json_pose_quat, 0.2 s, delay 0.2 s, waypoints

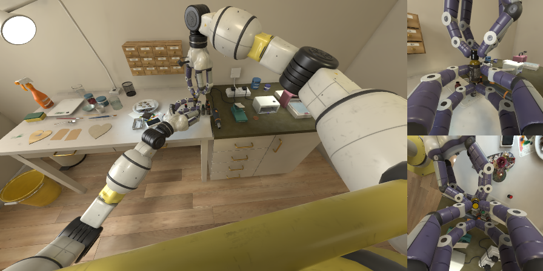R 881 -151 217, 0 1 -100, 93 37 0, 13, tips 29 -18 233, 29 21 234, -29 10 233, -29 -9 233. L 865 -119 133, 68 -73 0, -73 -68 0, 28, tips 29 26 234, 29 -27 235, -29 -10 235, -29 13 235. Camera 149 -17 633, 67 -15 -73, -21 -98 0
{"right": {"position": [0.881, -0.151, 0.217], "rotation": [0.002, -0.562, -0.827, -0.002], "gripper": 0.013, "thumb": [0.029, -0.018, 0.233], "index": [0.029, 0.021, 0.234], "middle": [-0.029, 0.010, 0.233], "ring": [-0.029, -0.009, 0.233]}, "left": {"position": [0.865, -0.119, 0.133], "rotation": [0.281, 0.649, -0.282, 0.648], "gripper": 0.028, "thumb": [0.029, 0.026, 0.234], "index": [0.029, -0.027, 0.235], "middle": [-0.029, -0.010, 0.235], "ring": [-0.029, 0.013, 0.235]}}

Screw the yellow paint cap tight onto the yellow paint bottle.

{"right": {"position": [0.881, -0.152, 0.217], "rotation": [0.005, -0.564, -0.826, -0.002], "gripper": 0.000, "thumb": [0.029, 0.002, 0.224], "index": [0.030, -0.008, 0.221], "middle": [-0.029, -0.018, 0.219], "ring": [-0.029, 0.020, 0.218]}, "left": {"position": [0.865, -0.119, 0.134], "rotation": [0.280, 0.650, -0.281, 0.649], "gripper": 0.022, "thumb": [0.029, 0.024, 0.234], "index": [0.029, -0.024, 0.234], "middle": [-0.029, -0.008, 0.234], "ring": [-0.029, 0.008, 0.234]}}
